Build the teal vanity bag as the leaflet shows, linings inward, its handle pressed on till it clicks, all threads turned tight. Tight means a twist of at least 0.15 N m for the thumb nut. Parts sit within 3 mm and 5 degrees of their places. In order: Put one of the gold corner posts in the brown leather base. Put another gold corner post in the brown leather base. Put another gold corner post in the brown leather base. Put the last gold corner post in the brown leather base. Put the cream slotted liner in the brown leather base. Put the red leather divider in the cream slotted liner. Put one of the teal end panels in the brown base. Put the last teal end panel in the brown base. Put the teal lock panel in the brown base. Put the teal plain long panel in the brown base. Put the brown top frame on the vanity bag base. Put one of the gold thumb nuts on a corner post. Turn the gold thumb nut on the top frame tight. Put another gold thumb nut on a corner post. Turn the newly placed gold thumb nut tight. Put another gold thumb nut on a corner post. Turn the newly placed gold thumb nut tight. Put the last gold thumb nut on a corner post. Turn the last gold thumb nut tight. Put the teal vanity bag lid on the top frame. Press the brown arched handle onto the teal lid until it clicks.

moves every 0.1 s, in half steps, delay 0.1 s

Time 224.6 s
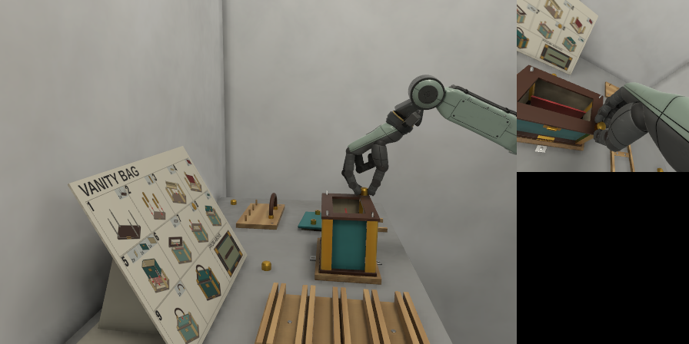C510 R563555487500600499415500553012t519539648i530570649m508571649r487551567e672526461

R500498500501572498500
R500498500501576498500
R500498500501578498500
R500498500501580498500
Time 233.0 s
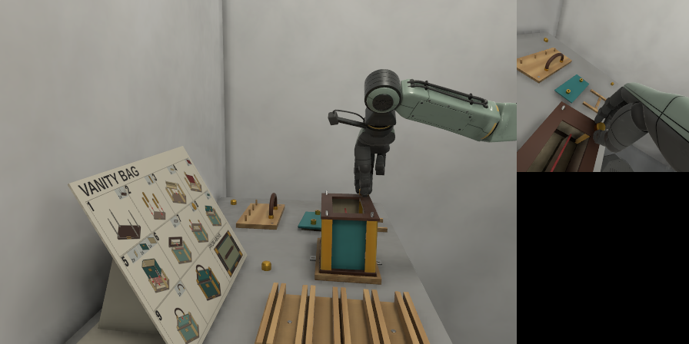C510 R563555487499600500527500596011t519538648i531569650m507569649r487552567e645511455

R501498498
hold
hold
hold
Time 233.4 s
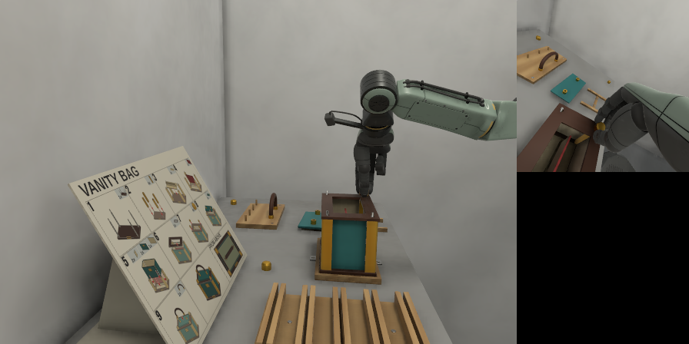C510 R564555487499600501529500596011t519538648i531569650m507568649r487552567e644510455

R498496499
hold
hold
Rm500494498
R501498498500498500500t502507498i499496498m500497499
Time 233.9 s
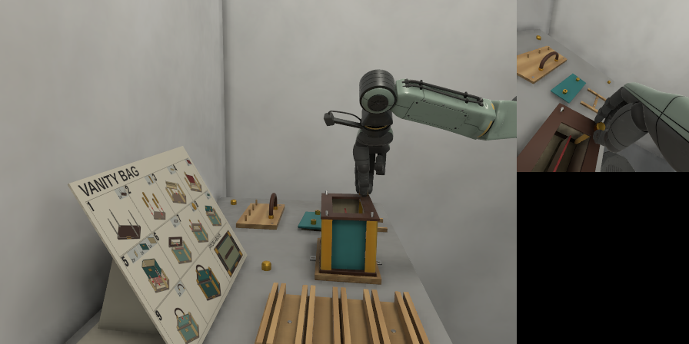C510 R563555487500600500529500596011t519538648i531569650m507569649r487552567e644510455

R501498498500496500500t500499500i499500500m500500499
R501498498500494500500i500501500m500500499
R500498500500492500500t500499500m500501500
R500498500500490500500t500499500
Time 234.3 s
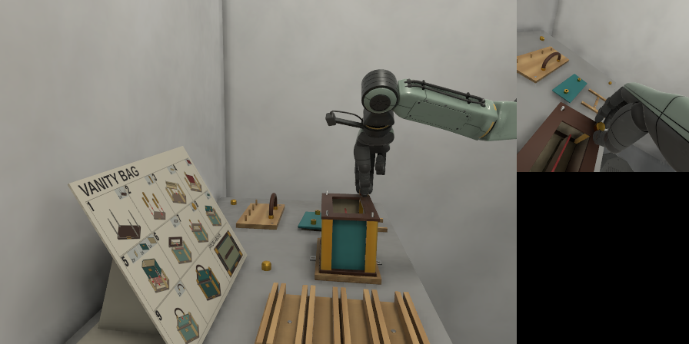C510 R563555487500600500525500597015t519537648i531571651m507570649r487552567e645511455

R500498500500484500500t500498500i500501500m500501500
R498500499498458499500t500495500i500505499m500506499r500499501
R500500500498430499500t500495500i499509499m500509499r500498506
R503500499499420502500i500507500m501509500
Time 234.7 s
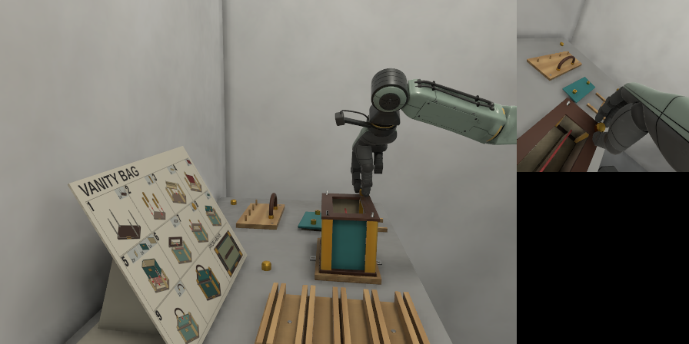C510 R563555487501600499500501600022t519533648i531574650m507574649r487551568e649514455

R503500499499420502500t501500500m501504500r500499506
R502502501499422502500t501502500m501500500r500499506
R499502502499426502500i500499500m500499501r500499506
R499502502499430502500m500499501
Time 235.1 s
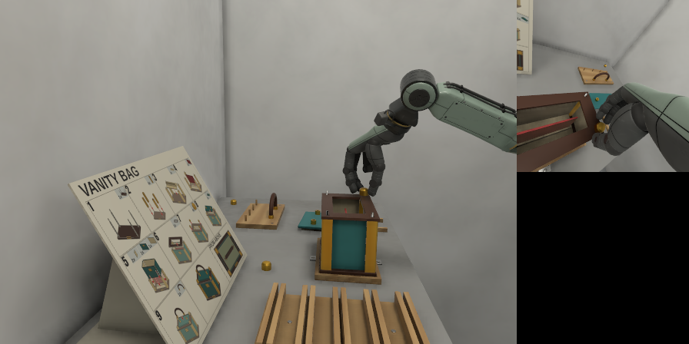C510 R563555487501600500437501578028t520533648i531580650m508580649r487549577e667524458

R502500501499430502500
R502500501499430502500r500500501
R500500500499432502500
R500502500500434500500
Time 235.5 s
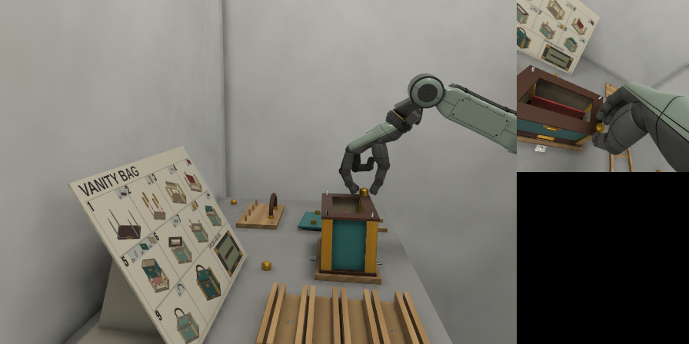C510 R563554487500600500406500535027t520533648i531579650m508579650r487549580e672526462

R500502500498432499500
R499502502498432499500
R501500503497432501500
R502500501498430499500
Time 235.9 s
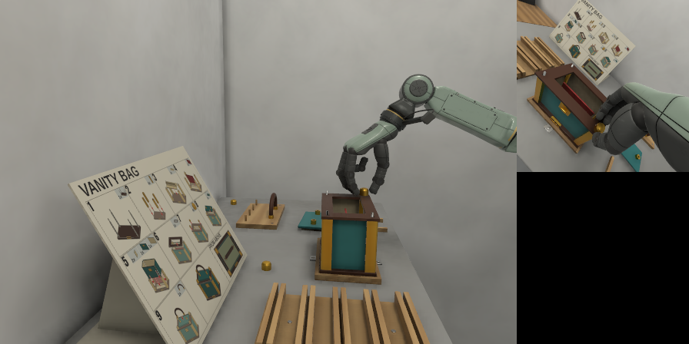C510 R563555487500600501401500490027t520533648i531579650m508579650r487549580e670525467

R502502501498428499500
R500500500498424499500
R500500500498422499500
R499500502498422499500
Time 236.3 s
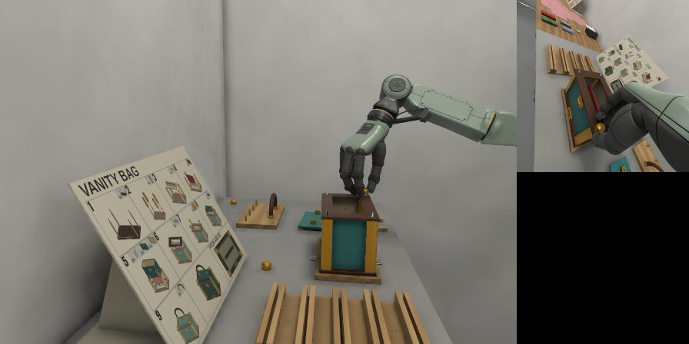C510 R563555487500600501422500437027t520533648i531579650m508579650r487549580e662519474

R500500500499420497500
R500498500499418497500
R500498500499422497500
R500498500501428498500
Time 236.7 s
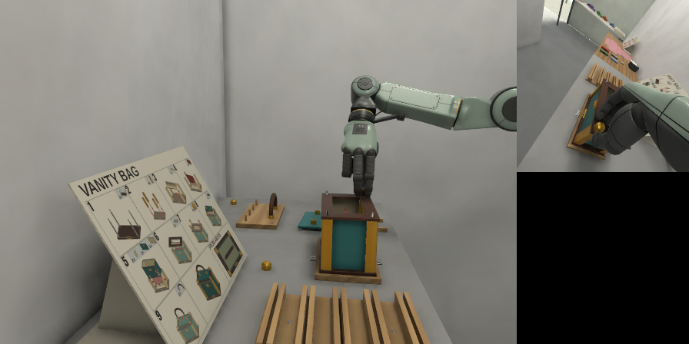C510 R563555487500600500480500402027t520533648i531579650m508579650r487549580e643504483

R501498498500436500500
R501498498500462500500
hold
R502500501
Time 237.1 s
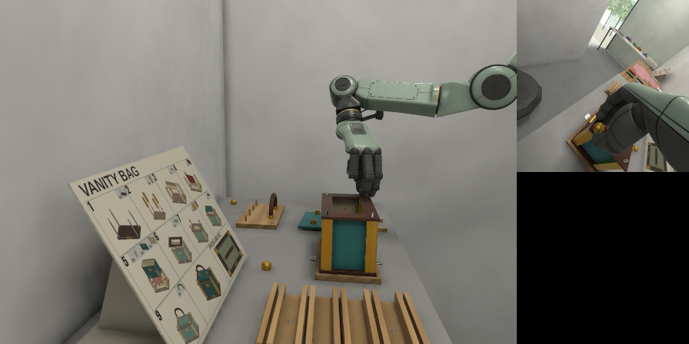C510 R563555487500600500510500401027t520533648i531579650m508579650r487549580e635495484

hold
hold
hold
R500502500
hold
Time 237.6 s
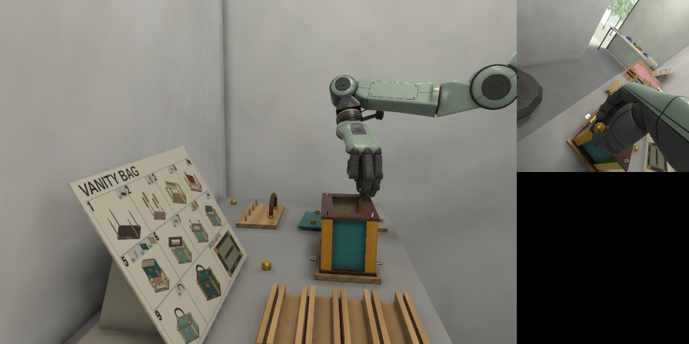C510 R563555487500600500510500400027t520533648i531579650m508579650r487549580e635495484

hold
Rt500499501i500499500m500499500
Rt500502501i500496500m500496500
Rt500504501i500494500m500494500
Rt500506500i500494500m500494500
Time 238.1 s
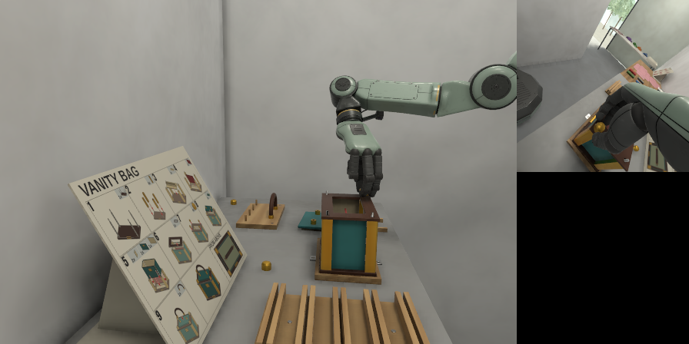C510 R563555487500600500510500400024t520534649i531577650m508577650r487549580e635495484

R500500500t500506500i500494500m500494500
Rt500502500i500494500m500494500
Ri500499500m500494500
Rt500507498i499497499m500498499
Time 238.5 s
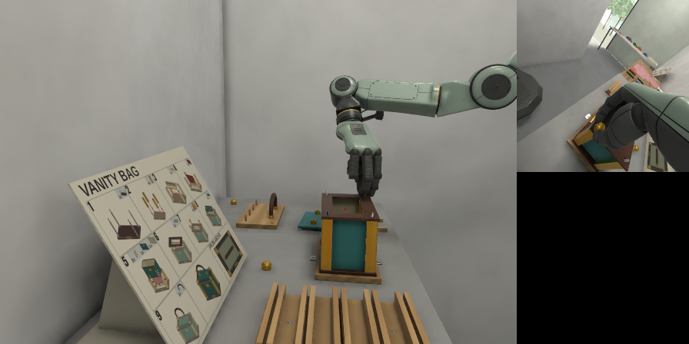C510 R563555487500600500510500400015t520537650i531571651m508571651r487549580e635495484

Rt501514496i499495498m499496497r500500497
Rt501518494i499492497m499495496r500500496
Rm499494496
R500500500500518500500i498492497m500493497r500500497
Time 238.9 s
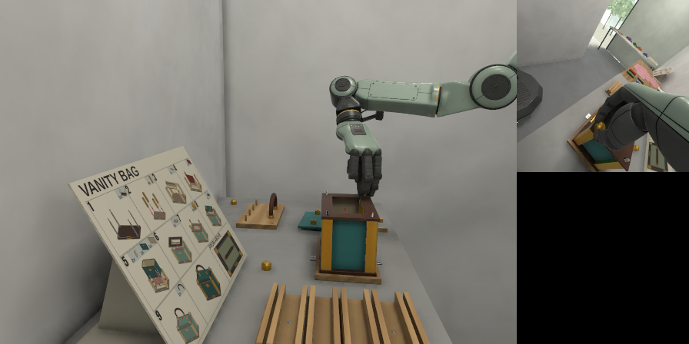C510 R563555487500600500510500400012t519539649i531570650m508571650r487549576e635495484

R498498499500548500500m500492497r500500497
R498498499500566500500t502517495i498492497r500500497
R500500500500572500500t502518495r500500497
R500500500500578500500r500501497
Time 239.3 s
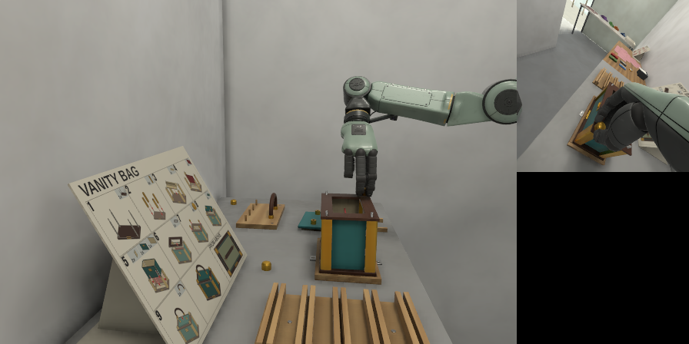C510 R563555487501600500472500404012t519539648i531570650m508570650r487549573e643504483

R500498500499580502500r500501497
R501498498501580503500r500501497
R501500498502578501500
R498500499500576500500i498491497r500501498
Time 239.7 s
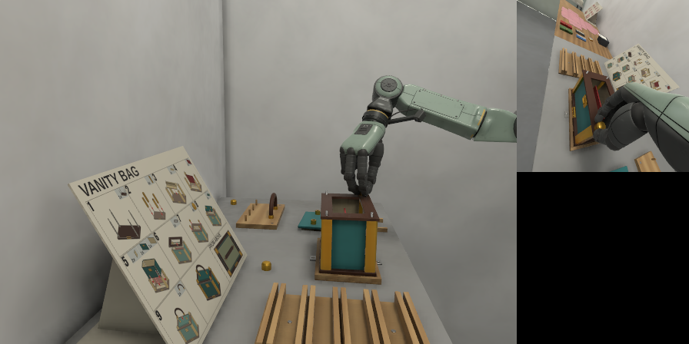C510 R564555487500600500422500438011t519540649i531570650m508570650r487550569e658517477

R498498499500574500500
R500500500500572500500
R498500499502570501500
R500498500502568501500
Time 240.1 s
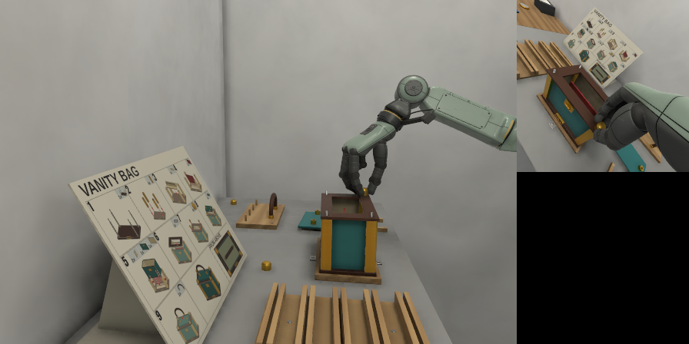C510 R563555487501600499401500490011t520540649i531570650m508570650r487551568e669524469

R500500500500568500500
R498500499500568500500
R498498499503566499500
R500498500501568498500
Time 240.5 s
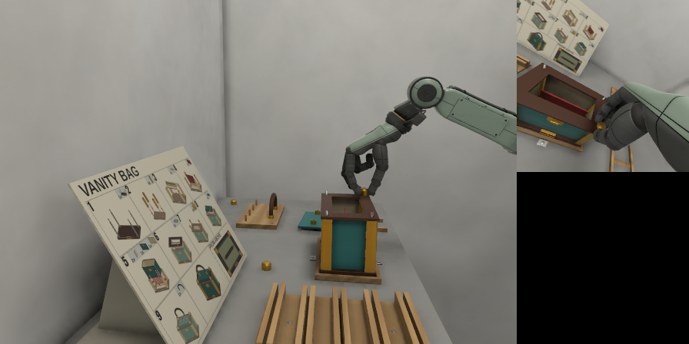C510 R564555487500600499409500541011t520540649i531570650m508570650r487551568e673526463

R498498499501570498500
R498498499501572498500
R500500500500572500500
R500498500500576500500
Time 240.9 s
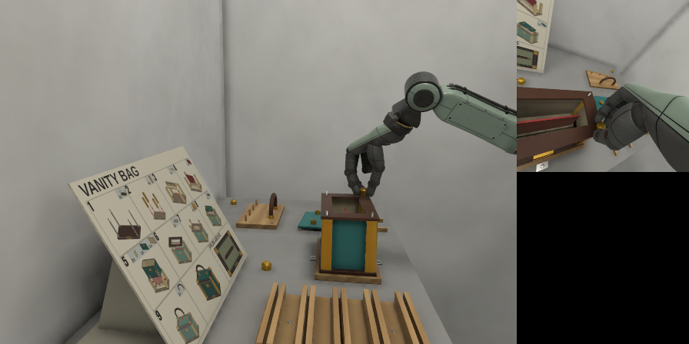C510 R563555487499600499449500586011t518539649i531570650m508570650r487551568e665523457

R498498499501580498500
R497498501501582498500t507518494r499501500
R498498499499582497500t511518495
R498498499499576497500t515518495i498491497
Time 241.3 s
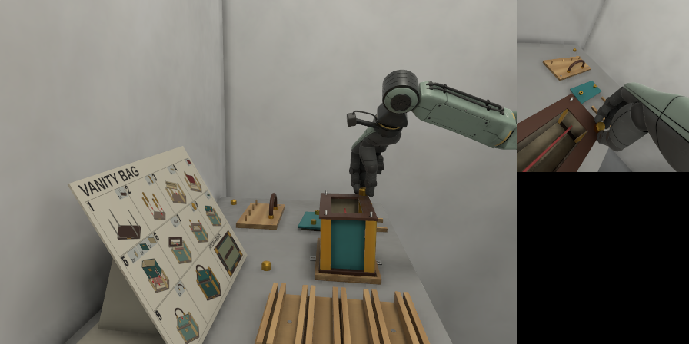C510 R564555487499600500500500600009t510541648i531570650m508568649r486551568e655518455

R498500499499548497500
Rt517513497i498488496
Rt509512497i498490497m500498500
hold
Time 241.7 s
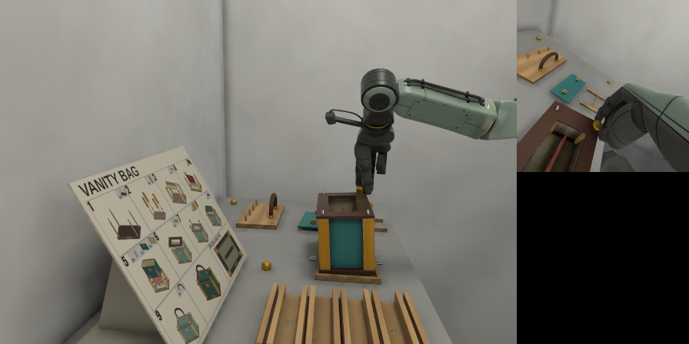C510 R564554487499600500529500596002t512546646i532571650m508563647r486552568e644510455

Rt506509498i498492498
Rt503503499i500497499m500500499
R496504498498496499500t501499500i501500500m500501500
R496504498498492499500t501499500i500501500
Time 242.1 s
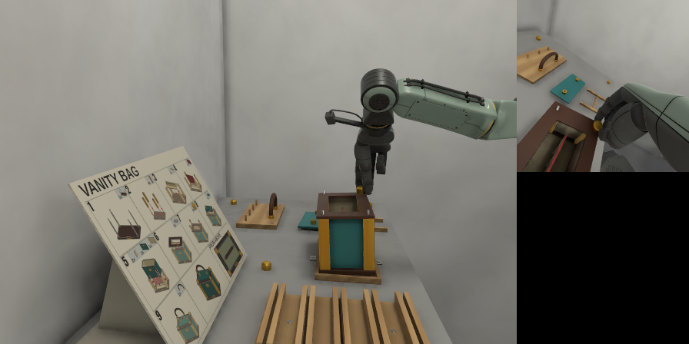C510 R564555487499600500528500596002t511546646i532571650m508564647r486552568e644511455

R499504497498492499500t501499500m500502500
R499502497498490499500t502498500i499501499
R498502499500482500500t502496500i500503499m500504500
R498502499500456500500t505491501i500507499m500509501r500499503
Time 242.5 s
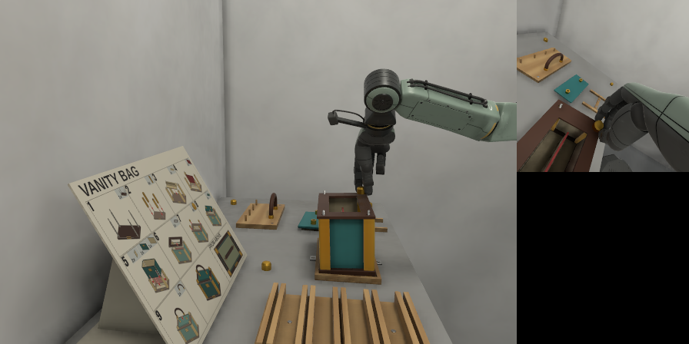C510 R563555487499600500521500598006t510544646i532573650m508565647r486552568e646512455

R499502497499430497500t509487502i499507500m500511502r500499506
R500500500498420499500t512487502i499504500m500511502r500499506
R502500501500420500500t509493501r501499506
R502502501500422500500t502500501i500499500r501499505
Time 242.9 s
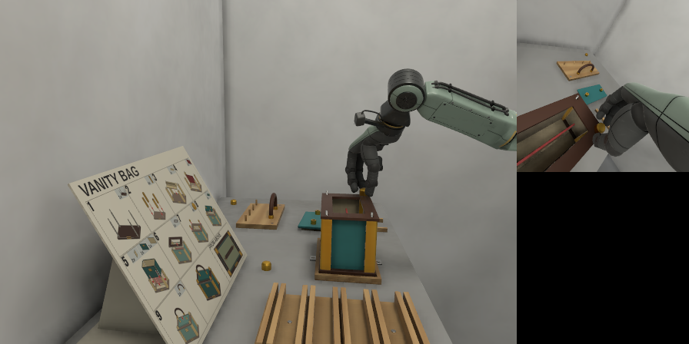C510 R563555487500600500470500595029t520531648i531580650m508578649r486550574e657519456

R502502501499426502500r501498505
R502502501499430502500t498503500r500499503
R503502499498430499500t499502500
R500502500498430499500
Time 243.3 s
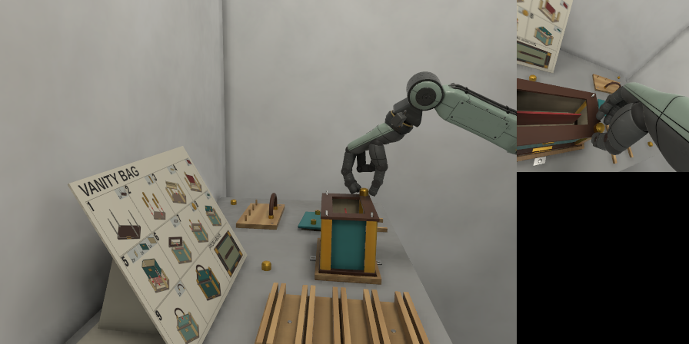C510 R563555487501600500419500558028t520532649i531579650m508580650r487549579e670525460

R500502500497432501500
R500504500497432501500
R502502501497432501500
R502502501498432499500
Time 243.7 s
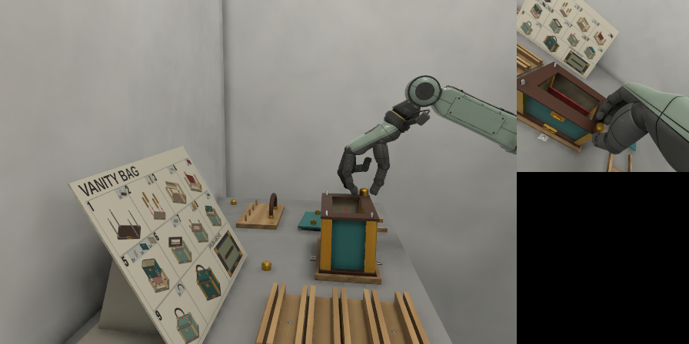C510 R563555487500600501401500516027t520533649i531579650m508580650r487549579e672526464

R500502500498432499500
R499502502498430499500
R499502502498428499500
R500500500498424499500
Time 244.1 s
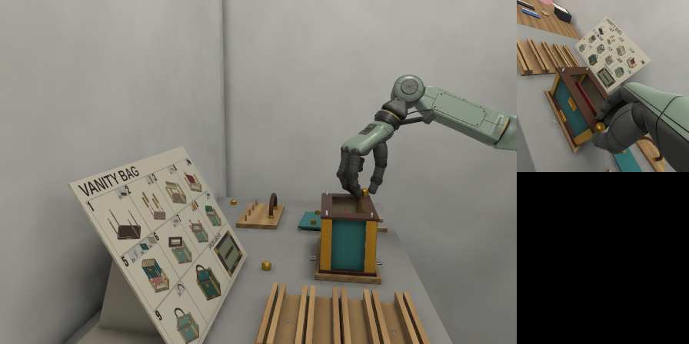C510 R563555487500600501410500457027t520533649i531579650m508580650r487549579e665521472

R503500499498422499500
R502500501498420499500
R500500500497418496500
R500498500499420497500
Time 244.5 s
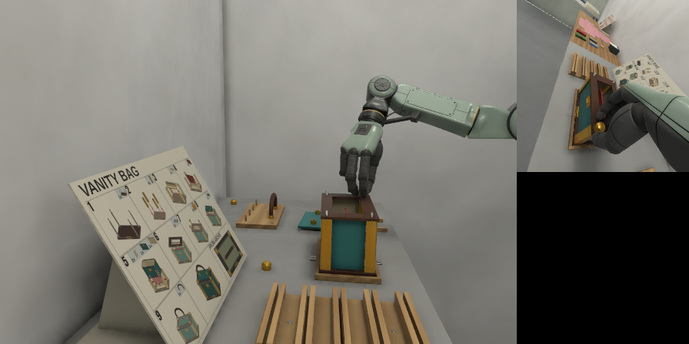C510 R563555487499600501445500417027t520533649i531579650m508580650r487549579e655515478

R500498500499424497500
R501498498499426497500
R501498498501436498500
R502498501500464500500
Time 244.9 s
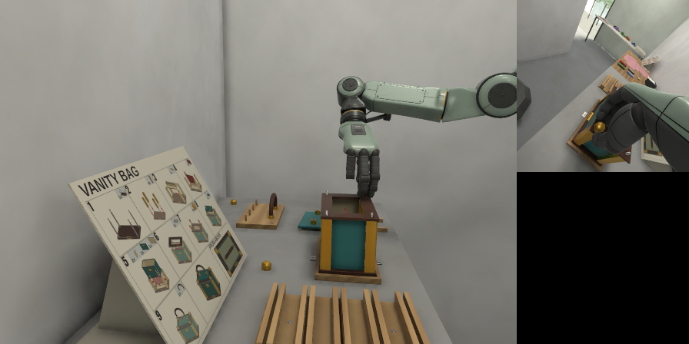C510 R563555487500600500499500400027t520533649i531579650m508580650r487549579e639500484

R502498501500488500500
hold
hold
Rt500502500i500499500m500499500
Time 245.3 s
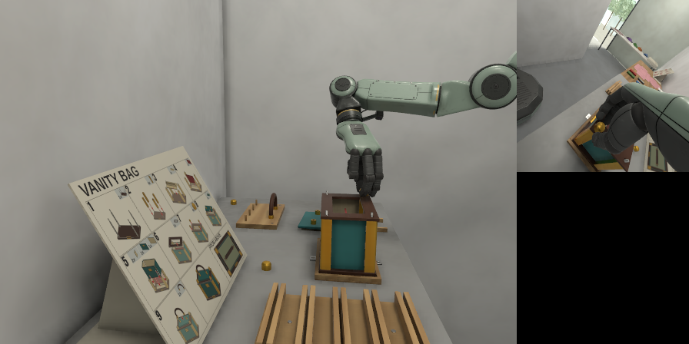C510 R564555487500600500510500401027t520533649i531579650m508580650r487549579e635495484

Rt500505500i500496500m500496500
hold
Rt500504500i500496500m500496500
Rt500501500i500496500m500496500
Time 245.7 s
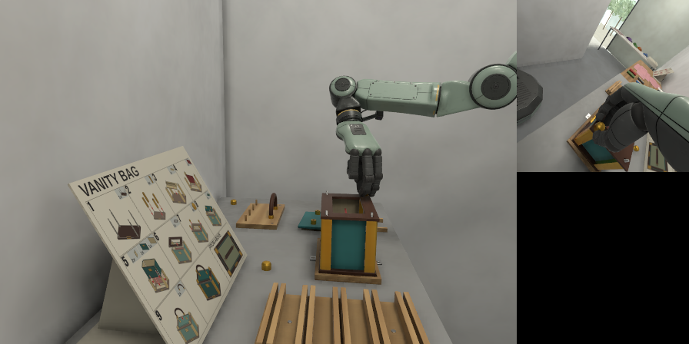C510 R563555487500600500510500400019t520537649i531575650m508576650r487549579e635495484

Rt500499500i500496500m500496500
Ri500496500m500496500
Ri500495500m500495500
Rt500502500i500499500m501500500
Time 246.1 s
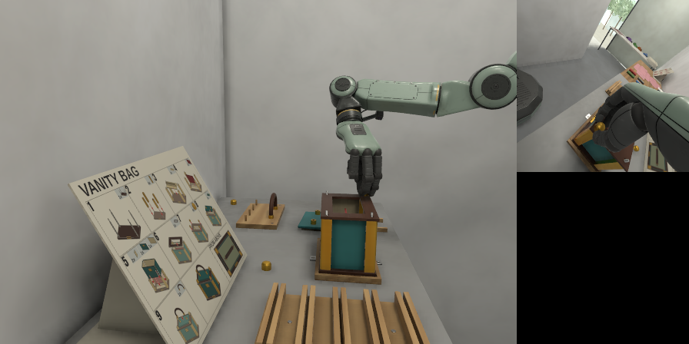C510 R563555487500600500510500400016t520536649i531571650m508571650r487549579e635495484

R500500500t500509498i499498499m500498499r500500499
Rt501515496i499495498m500495497r500500496
Rt501517495i498493497m499493496
R500500500500506500500r500500496
R498500499500534500500i498492497m499492497r500500497
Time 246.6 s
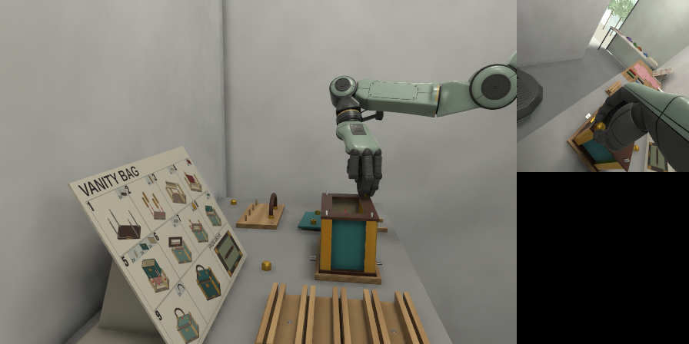C510 R563555487500600500509500400012t519539648i531570650m508571649r487549576e635496484

R498498499500560500500r500500497
R500498500500570500500m500493498r500501497
R500500500499574502500t502516495r500501497
R500500500499578502500
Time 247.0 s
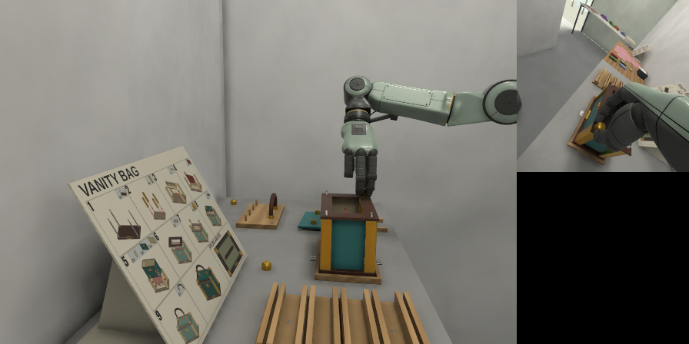C510 R563555487501600501465501406012t519539648i530571649m508570649r487549572e649509481

R500500500500580500500r500501497
R500500500500580500500
R498498499499578502500
R498498499499574502500r500501499
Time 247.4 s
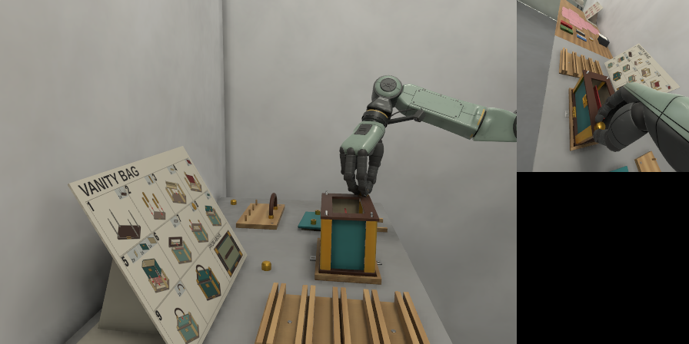C510 R563555487501600500422501438012t520539648i530571650m508570650r487550569e660518476

R500500500500572500500
R501500498500572500500
R500500500502570501500
R498498499502568501500
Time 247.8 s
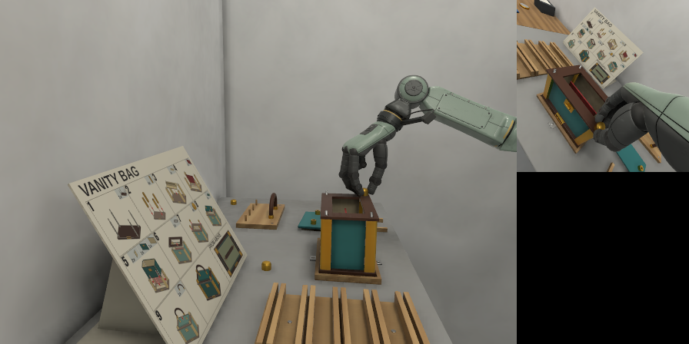C510 R564555487500600499401500490012t519539648i530571649m508570650r487551568e670524468

R498498499500568500500
R500500500500566500500
R500500500501566498500
R498498499501568498500
